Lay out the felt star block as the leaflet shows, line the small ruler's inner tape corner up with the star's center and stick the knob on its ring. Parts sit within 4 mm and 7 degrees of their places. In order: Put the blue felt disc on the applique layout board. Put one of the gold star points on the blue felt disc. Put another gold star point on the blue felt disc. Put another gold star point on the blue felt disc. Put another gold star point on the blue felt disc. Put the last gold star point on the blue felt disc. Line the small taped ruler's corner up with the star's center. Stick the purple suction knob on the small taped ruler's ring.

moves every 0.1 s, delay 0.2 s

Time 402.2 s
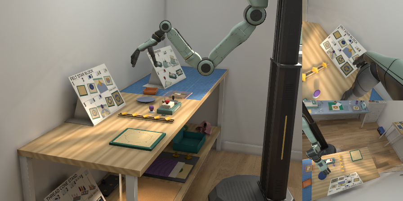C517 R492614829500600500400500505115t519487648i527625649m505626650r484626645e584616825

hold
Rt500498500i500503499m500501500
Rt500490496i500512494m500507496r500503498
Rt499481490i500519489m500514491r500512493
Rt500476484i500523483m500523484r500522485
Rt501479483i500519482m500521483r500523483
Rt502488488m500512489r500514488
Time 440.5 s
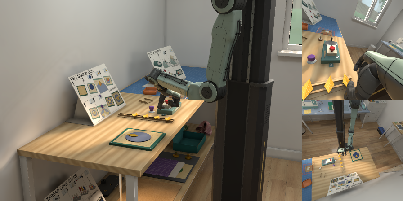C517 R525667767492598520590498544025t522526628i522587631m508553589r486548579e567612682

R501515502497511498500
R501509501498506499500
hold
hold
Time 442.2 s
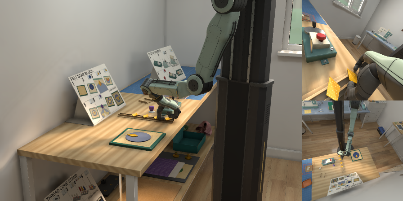C517 R526682769499599516597498522025t522526628i522587631m508553589r486548579e558608691

Rt500511500i501490500
Ri500495500
Rt500502501i500499500
R501502500t500496499i500497498m500500499r500500499
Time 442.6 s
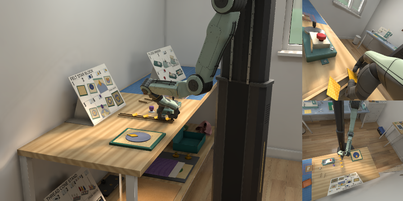C517 R526682769499599516597498522013t522534629i523578631m508553589r486548579e558608691

Ri501496498m500500496r500500496
R500502500t500499499i501494498
Ri500496500m500500496r500500496
Ri500497500m500500496r500500497
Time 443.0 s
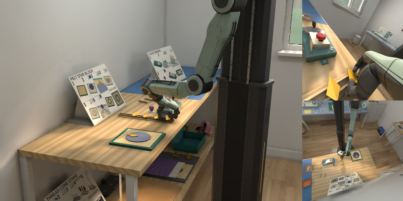C517 R526682769499599516597498522014t522531628i524577630m508553587r486549577e558609691

Rm500500496r500501497
Rm500500497
R500500500500499499500m500500498r500501498
R500496499501497500500
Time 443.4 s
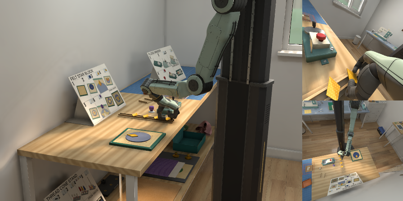C517 R526682769499599516597498522013t522532628i523576631m508553582r486549573e558609691

R499490499502495501500
R498480496503489502500t500503500i500496499
R498472493504483502500
R496468489506479502500
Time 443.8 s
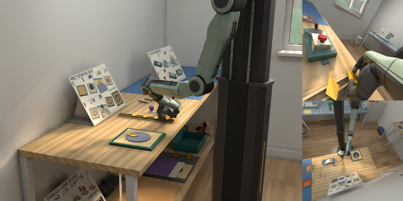C517 R526678769497598518596498529013t522532628i523576631m508553580r486550571e562610686

R494467486507477502500
R491468482507475501500
R488469478508473499500
R485472474508472498500
